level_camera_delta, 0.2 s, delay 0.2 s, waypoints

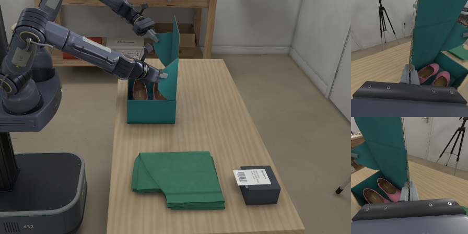R -15 663 1336, 63 44 64, 71 1 -70, 2. L -54 666 1721, 72 48 -50, -56 0 -83, 3. Base. Camera 926, 3 54 84, 100 -5 0

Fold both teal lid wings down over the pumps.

R483504521496535504498 L488501477504464507498 B499501499
